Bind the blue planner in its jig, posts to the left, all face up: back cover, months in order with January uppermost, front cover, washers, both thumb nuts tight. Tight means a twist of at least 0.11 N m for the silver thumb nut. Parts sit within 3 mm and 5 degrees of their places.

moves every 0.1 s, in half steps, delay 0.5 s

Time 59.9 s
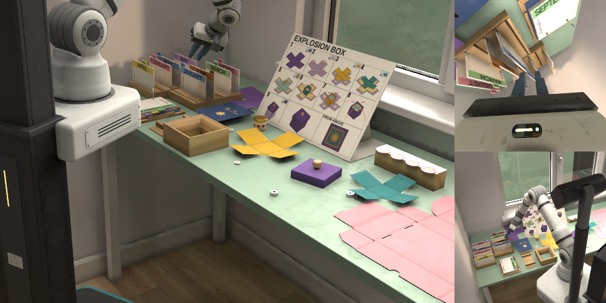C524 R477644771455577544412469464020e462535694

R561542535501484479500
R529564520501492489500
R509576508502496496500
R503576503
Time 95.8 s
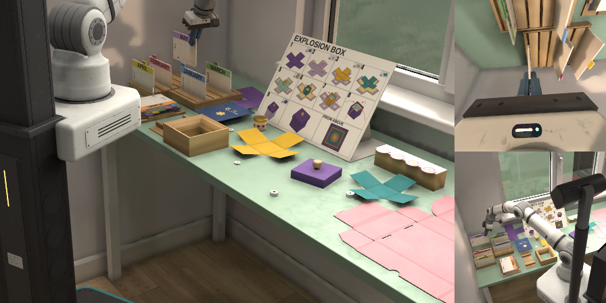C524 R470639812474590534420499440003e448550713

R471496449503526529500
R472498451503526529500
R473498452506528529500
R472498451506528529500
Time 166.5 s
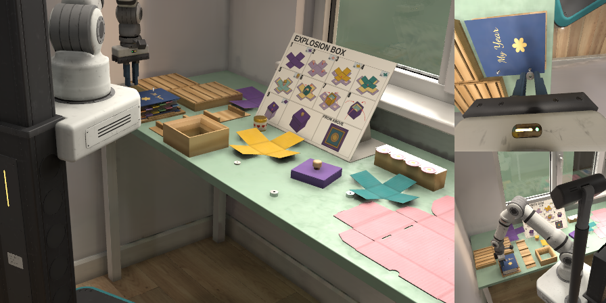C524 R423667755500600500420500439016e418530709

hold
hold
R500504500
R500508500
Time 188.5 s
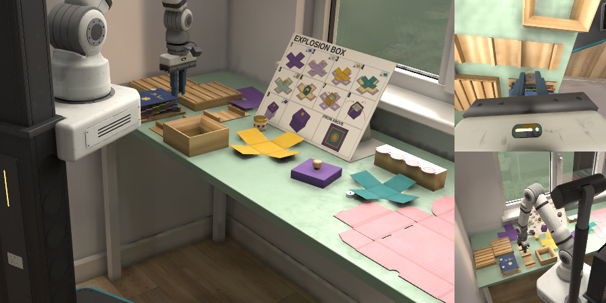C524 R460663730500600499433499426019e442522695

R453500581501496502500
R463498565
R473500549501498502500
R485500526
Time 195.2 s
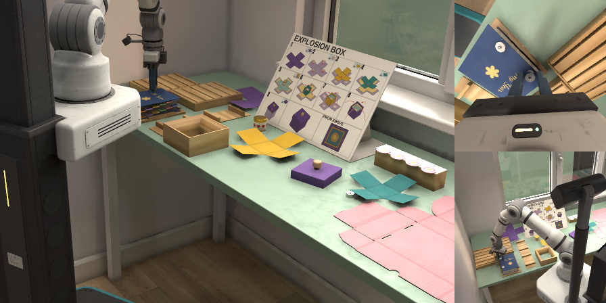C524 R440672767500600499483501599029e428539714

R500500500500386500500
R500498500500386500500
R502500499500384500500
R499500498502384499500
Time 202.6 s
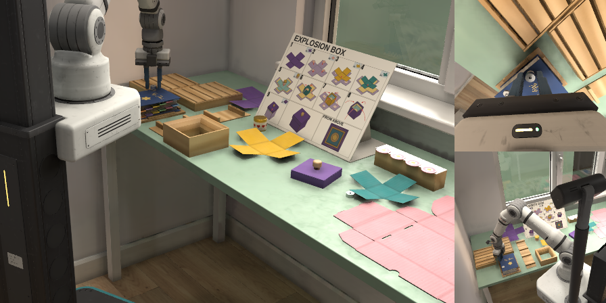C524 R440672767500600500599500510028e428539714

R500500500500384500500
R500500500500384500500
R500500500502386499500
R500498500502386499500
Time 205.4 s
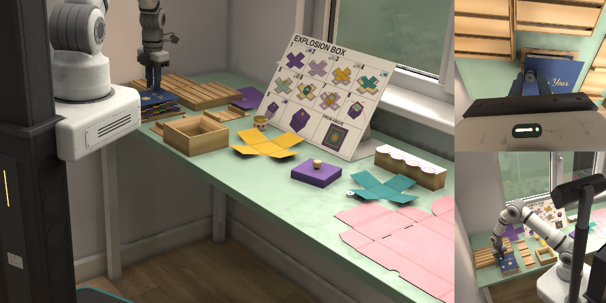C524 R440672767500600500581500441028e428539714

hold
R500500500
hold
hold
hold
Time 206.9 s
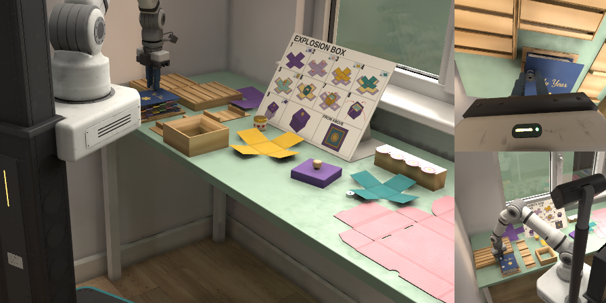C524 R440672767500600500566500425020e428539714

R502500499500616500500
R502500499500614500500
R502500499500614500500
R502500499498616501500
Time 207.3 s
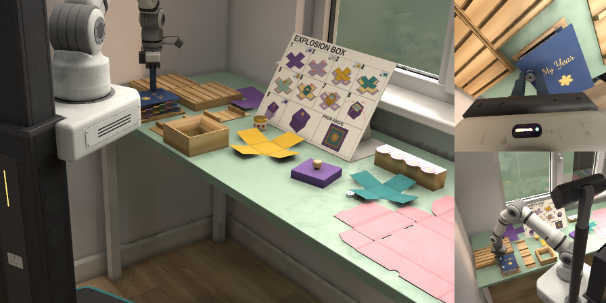C524 R440672767500600500491500400020e428539714

R502500499498616501500
R500500500500616500500
R500500500500614500500
R500502500500614500500
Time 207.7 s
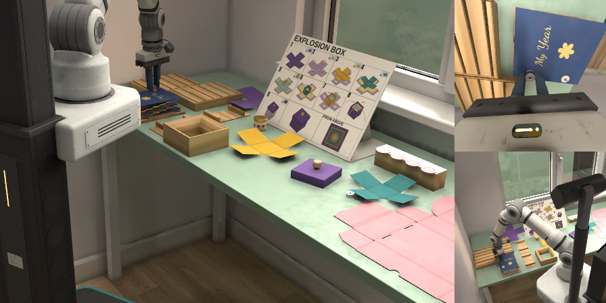C524 R440672767500600500421500438020e428539714

R500502500498616501500
R500502500498616501500
R500502500500616500500
R500502500500614500500
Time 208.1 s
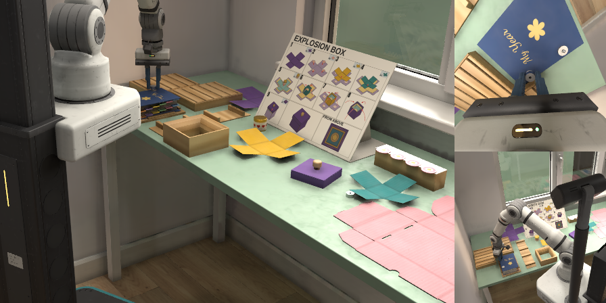C524 R440672767500600500401500516020e428539714

R500502500500614500500
R500502500500616500500
R500502500500616500500
R500502500500614500500
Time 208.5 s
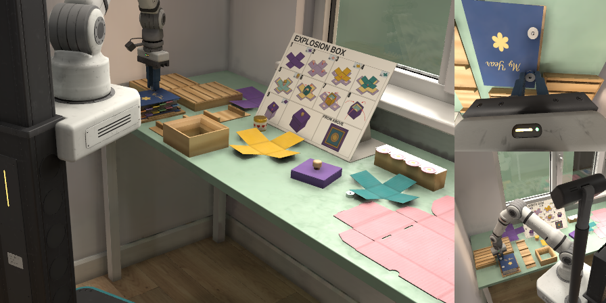C524 R440672767500600499445501583020e428539714

R500502500500614500500
R500502500500616500500
R500502500500616500500
R500502500500612500500
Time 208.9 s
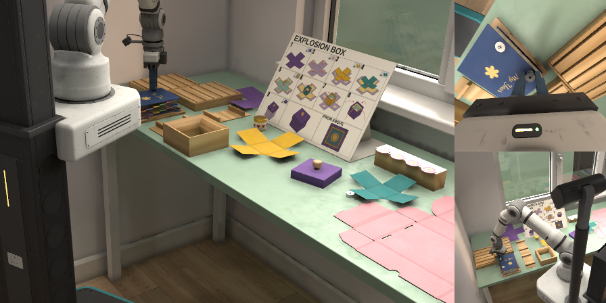C524 R440672767500600500524500597020e428539714

R500502500500592500500
R500502500500568500500
R500502500500536500500
hold
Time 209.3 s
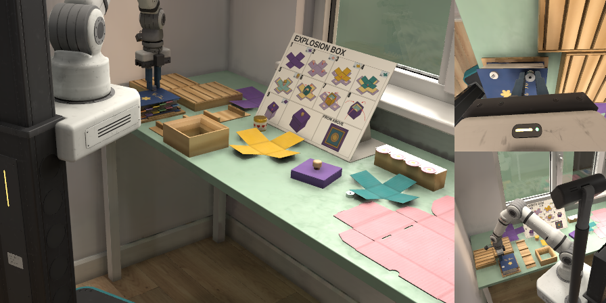C524 R440672767500600500587500549020e428539714

R500502500500502500500
hold
hold
R500502500501498502510
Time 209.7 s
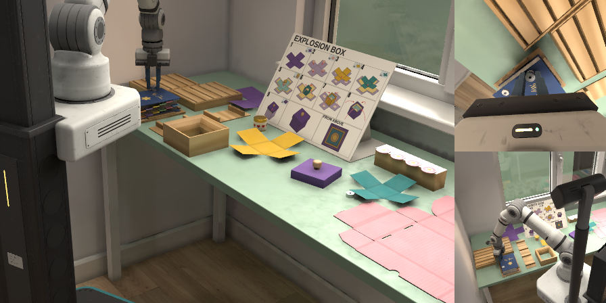C524 R440672767500600500600500500020e428539714

R500502500501498502508
hold
hold
hold
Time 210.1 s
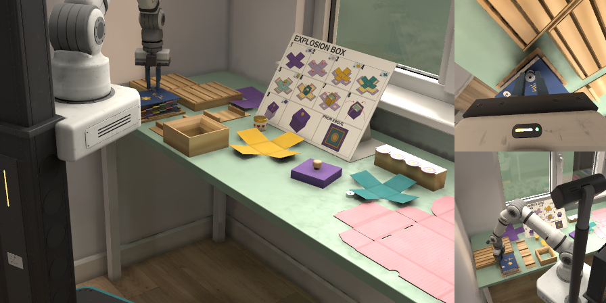C524 R440672767500600500600500499020e428539714

hold
hold
hold
R500498500500478500500
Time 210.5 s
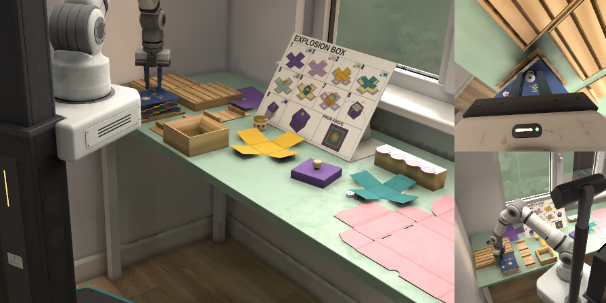C524 R440672767500600501600500500028e428539714

R500498500499452498500
R500500500499420498500
R500500500500398500500
R500500500500388500500
R500498500500386500500
R499500498500384500500
R500500500500384500500
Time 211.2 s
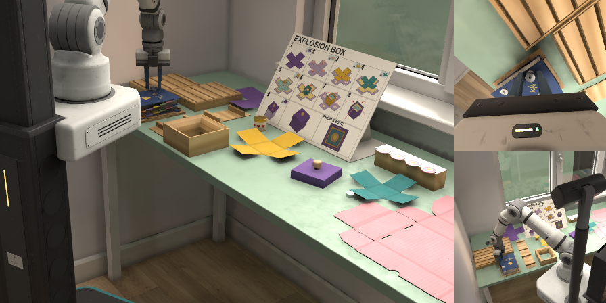C524 R440672767500600500597500522028e428539714

R500500500500386500500
R500500500500386500500
R499500498500384500500
R500500500500384500500
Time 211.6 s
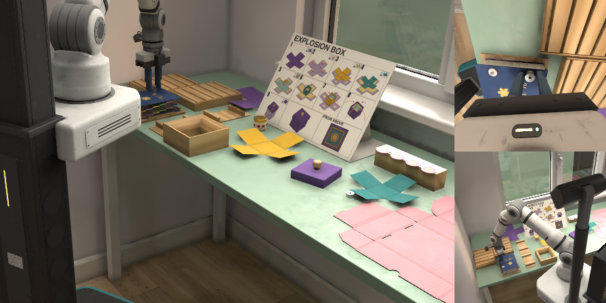C524 R440672767500600500552500585028e428539714

R500498500500386500500
R500498500500386500500
R502500499500384500500
R500500500500384500500
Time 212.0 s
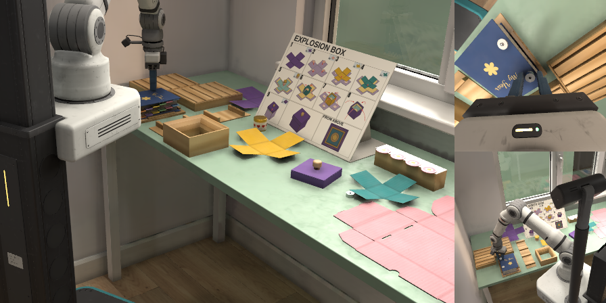C524 R440672767500600500473500596028e428539714

R500500500500386500500
R500500500500386500500
R500500500502384499500
R500500500502384499500
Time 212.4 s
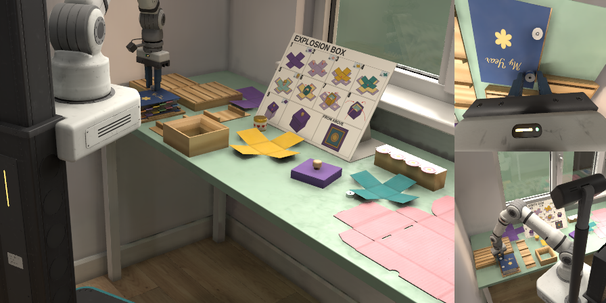C524 R440672767500600499411500546028e428539714

R499498498500384500500
R499498498500386500500
R500500500500386500500
R500500500500386500500
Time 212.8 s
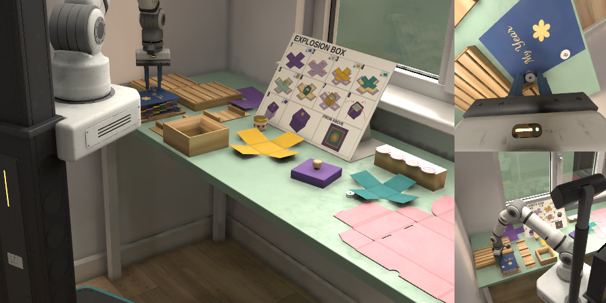C524 R440672767500600499406500466028e428539714

R500500500500384500500
R500498500500384500500
R500500500502384499500
R500500500503388500500
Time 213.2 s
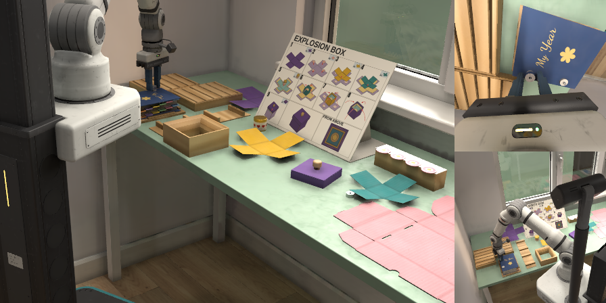C524 R440672767500600500461500408028e428539714

R500500500500408500500
R502498499500434500500
R500500500500464500500
R500500500500486500500
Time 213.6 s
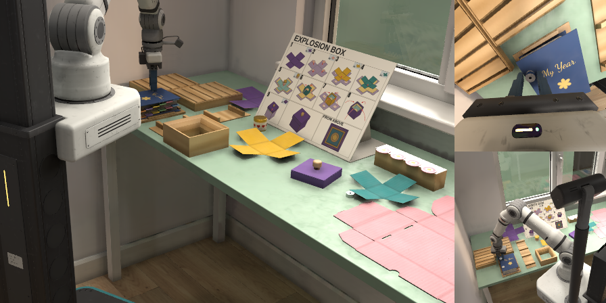C524 R440672767500600500541500409028e428539714

hold
hold
R499498498500502500472
hold
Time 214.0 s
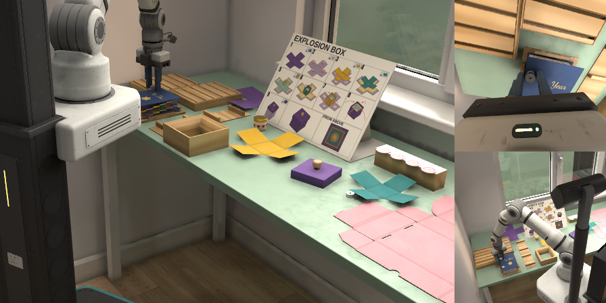C524 R440672767500600500585500448028e428539714

hold
R500500500
hold
hold
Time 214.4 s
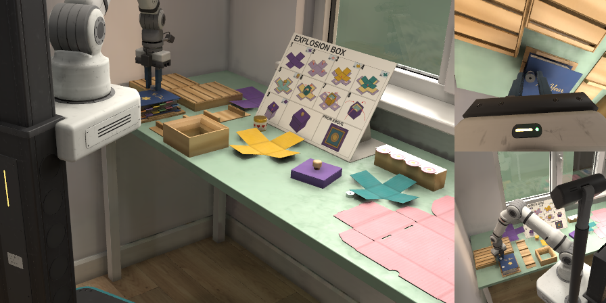C524 R440672767500600500586500450027e428539714

R500500500500522500500
R500500500500548500500
R500500500500580500500
R500500500500602500500
R500500500500612500500
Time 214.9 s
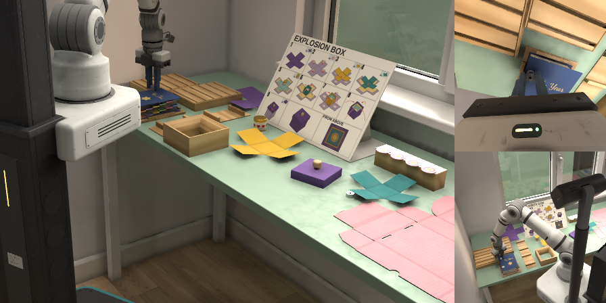C524 R440672767500600500586500449019e428539714

R500500500500614500500
R500500500500614500500
R500500500500616500500
R500500500500616500500
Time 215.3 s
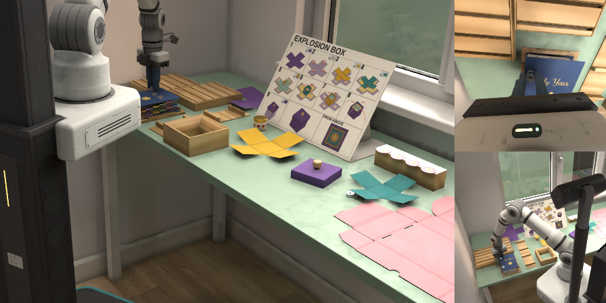C524 R440672767500600500559500419019e428539714

R500500500500616500500
R500500500500614503500
R500500500500614503500
R500500500500616500500
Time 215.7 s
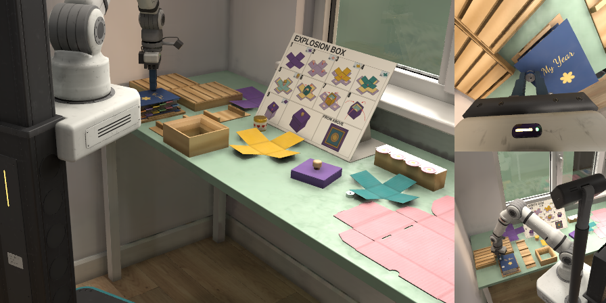C524 R440672767500600500482500402019e428539714

R500500500500616500500
R500500500498616501500
R500502500498614501500
R500502500500614500500
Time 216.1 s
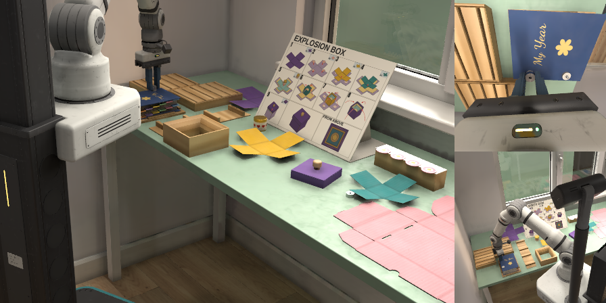C524 R440672767500600500415500447019e428539714

R500502500500616500500
R500502500500616500500
R500502500500616500500
R500502500500614500500
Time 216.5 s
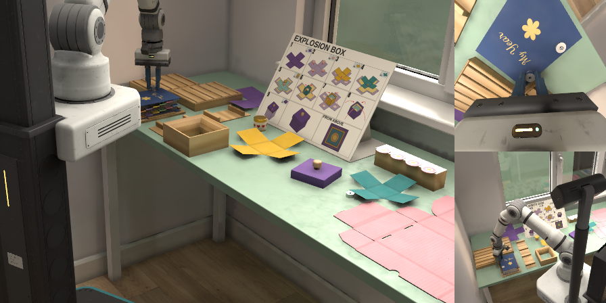C524 R440672767500600499403500526019e428539714

R500502500498614501500
R500502500498616501500
R500502500500616500500
R500502500500614500500
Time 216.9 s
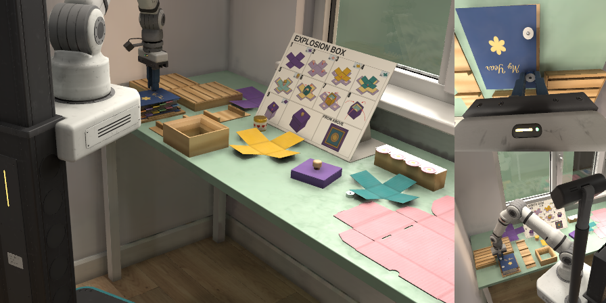C524 R440672767500600500453500588019e428539714

R500502500500614500500
R500502500500616500500
R500502500500612500500
R500502500500592500500
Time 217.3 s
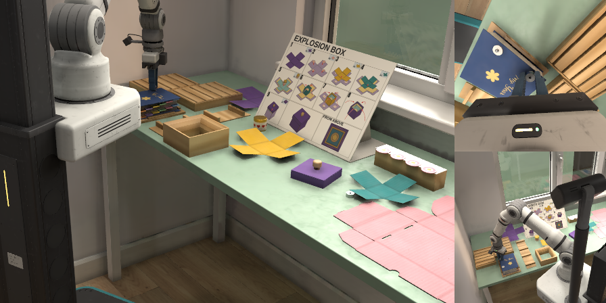C524 R440672767500600499533501594019e428540714

R500502500500568500500
R500502500500536500500
R500502500500514500500
hold
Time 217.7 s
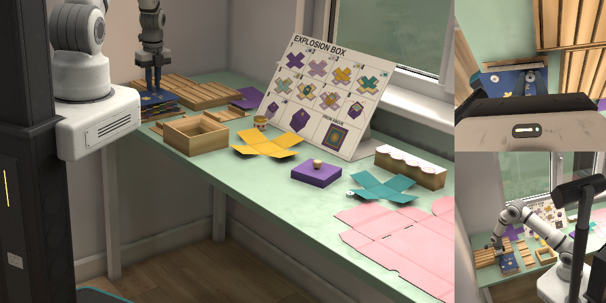C524 R440672767500600500592500540019e428539714

hold
R500502500500498500510
hold
hold
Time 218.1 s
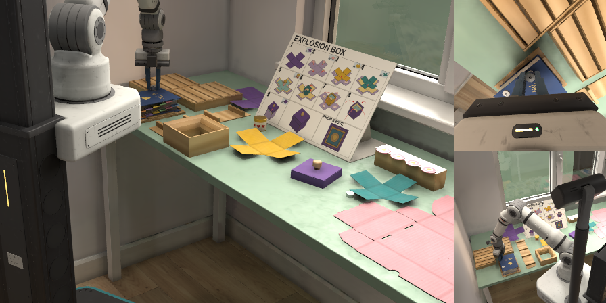C524 R440672767500600500600500500019e428539714

hold
hold
hold
R500498500500476500500
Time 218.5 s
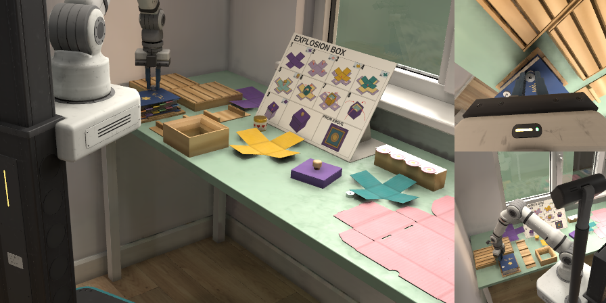C524 R440673767500600500600500499026e428540714

R500498500500450500500
R500500500500420500500
R500500500500400500500
R500500500500388500500
R500498500500386500500
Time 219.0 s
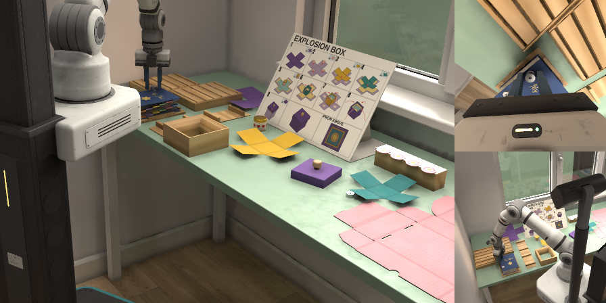C524 R440673767500600500600500501029e428539714

R499500498500384500500
R499500498500384500500
R502500499500384500500
R502500499500386500500
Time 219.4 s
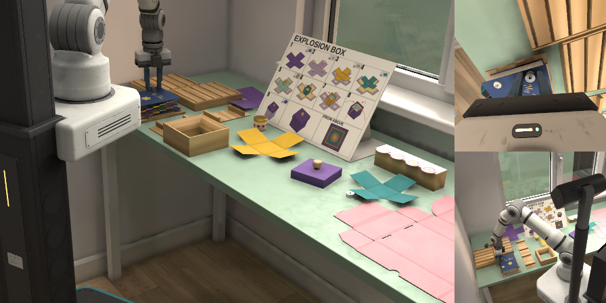C524 R440673767500600500582500558029e428540714

R500500500500386500500
R500500500500386500500
R500498500500384500500
R500498500500384500500
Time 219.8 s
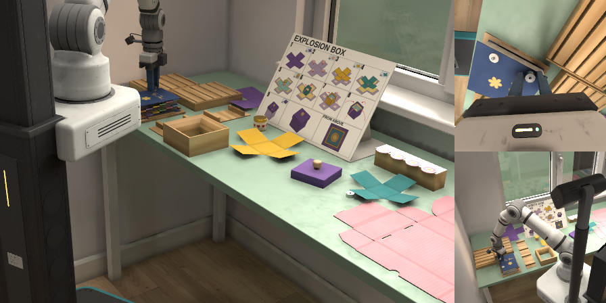C524 R440673767500600499513501599029e428540714

R499500498500384500500
R500500500500386500500
R500500500500386500500
R500500500500386500500
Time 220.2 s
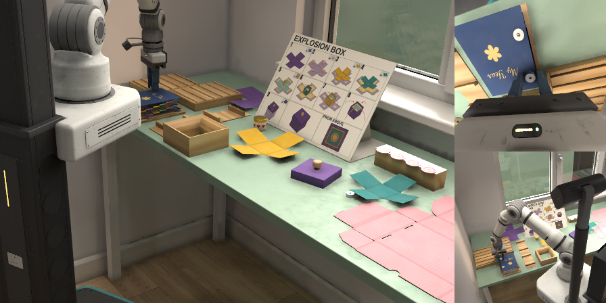C524 R440673767500600499437501577029e428540714

R499500498500384500500
R500500500500384500500
R500498500503384500500
R500498500503386500500
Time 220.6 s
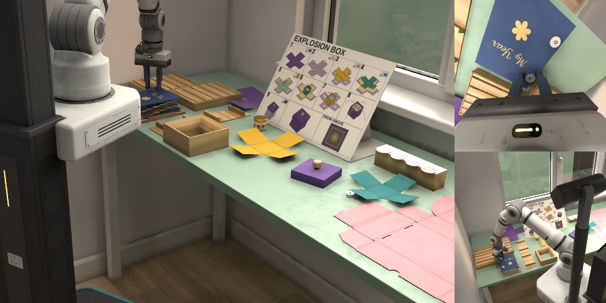C524 R440673767500600499400500506029e428540714

R500498500500386500500
R500500500499384498500
R500500500502384499500
R500500500502386499500
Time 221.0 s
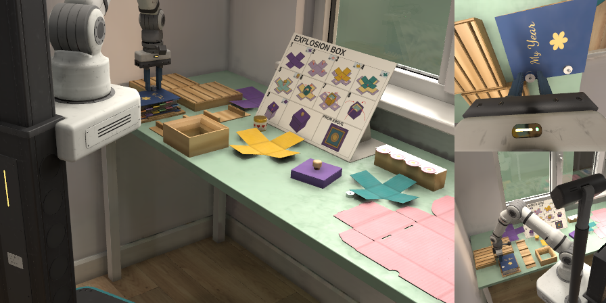C524 R440673767500600499428500431029e428540714

R500500500500386500500
R500500500500388500500
R500500500500408500500
R502498499500432500500
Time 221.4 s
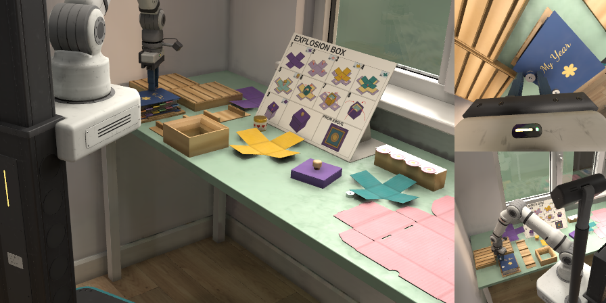C524 R440673767500600500502500400029e428539714

R499500498500462500500
hold
hold
hold
